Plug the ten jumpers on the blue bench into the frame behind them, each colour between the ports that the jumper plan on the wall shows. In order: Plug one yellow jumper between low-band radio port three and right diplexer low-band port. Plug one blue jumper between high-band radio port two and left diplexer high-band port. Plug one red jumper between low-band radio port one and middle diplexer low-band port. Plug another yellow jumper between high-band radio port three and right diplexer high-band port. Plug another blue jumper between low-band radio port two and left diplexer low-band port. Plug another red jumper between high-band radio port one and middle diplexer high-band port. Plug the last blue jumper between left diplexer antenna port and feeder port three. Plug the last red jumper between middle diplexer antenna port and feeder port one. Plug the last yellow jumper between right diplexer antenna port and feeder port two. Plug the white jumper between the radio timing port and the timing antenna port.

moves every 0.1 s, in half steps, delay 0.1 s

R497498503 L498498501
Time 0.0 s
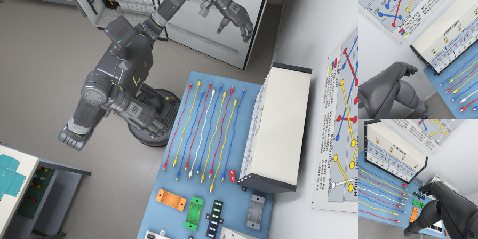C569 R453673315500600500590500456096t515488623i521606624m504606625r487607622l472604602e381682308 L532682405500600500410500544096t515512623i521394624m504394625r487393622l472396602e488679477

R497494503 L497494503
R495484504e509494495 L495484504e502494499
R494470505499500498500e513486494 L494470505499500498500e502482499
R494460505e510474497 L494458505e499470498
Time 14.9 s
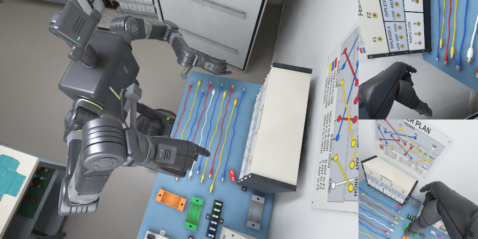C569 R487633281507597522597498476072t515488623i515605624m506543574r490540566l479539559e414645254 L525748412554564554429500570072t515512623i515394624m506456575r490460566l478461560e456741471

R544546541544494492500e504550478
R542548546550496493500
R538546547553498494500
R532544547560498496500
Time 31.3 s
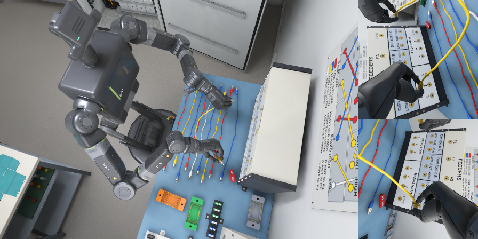C569 R514739292550564441577499564002t514534625i517558626m506545563r490543556l478542551e413736265 L530749360576563515479501598002t514465624i516441626m507455564r490457557l478459552e471742447

R521482540501460502500t503516495i502483494 L494502481501538502500t501488496i502512496r500500499
R520480538501460502500t503518494i502482493 L498508480500538500500t501487496i502513495
R520482538500462500500 L517522480500536500500t502488497i502512496l500499499
R520482536500462500500 L540538481501530502500t502490497i502510497m500500499r500499499
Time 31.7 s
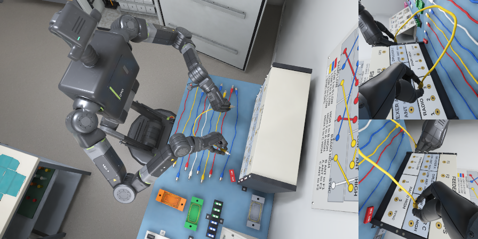C569 R520735301564564458555500583002t514534625i516557626m507545563r490543556l478542551e417731262 L530750355577564495507500600002t513465624i516441626m507455563r490457556l478459552e474737453

R516484531500468500500 L559552481501524502500t502488496i502511496
R513488521501476502500 L565558481500520500500t502487495i501513495
R506494513t503515495i503485494l500500499 L560550485500514500500t502485495i502515495
R500496506500496500500t502510497i502489496m500500499 L547538489t503484494i503516494
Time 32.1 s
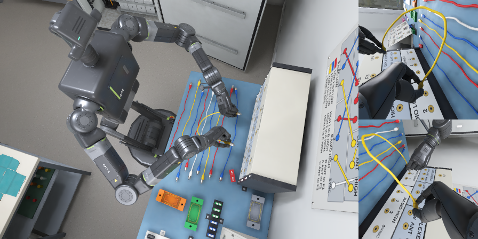C569 R524732308572564474534500594002t514534625i516557626m507545563r490543556l478542551e421725261 L542762350574564480526500596002t513465624i516441625m507455562r490457556l478458551e481730451

Rt502509497i502491497m499500500l501500500 L531526490
Ri501491497m500500501 L515516495
Rr500500501 L506506498t502489497i501511496
Rl500500501 Lt502493499i500507498
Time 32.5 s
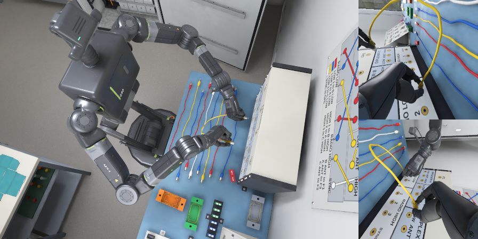C569 R524732309572564474533500594003t514533624i516557626m506545563r490543556l478542551e421725261 L548767348573565479528500596001t513464624i517442626m507455562r490457556l478458551e482729448

L498498501m500500501r500500501l501501501
Lt502492498r500501501
hold
hold
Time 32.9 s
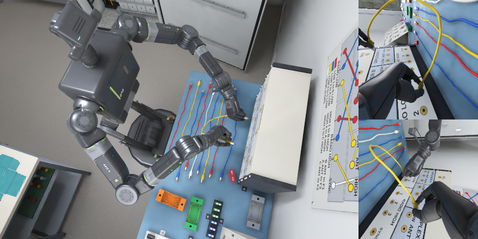C569 R524732309572564474533500594003t514534624i516557626m507545564r490543557l478542552e421725261 L549767348573564479528500596002t514465625i516441626m507455563r490457557l478459551e482729447

hold
hold
hold
L503496497501502502500
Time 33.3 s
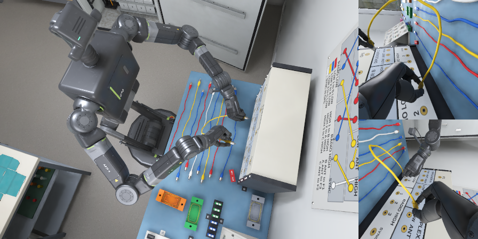C569 R524732309572564474533500594003t514534624i516557626m507545564r490543557l478542552e421725261 L549767348573564479528500596002t514465625i516441626m507455563r490458557l479459552e482729447

L509496495501504504500
L513496496
L511496496
L510498497499500496500
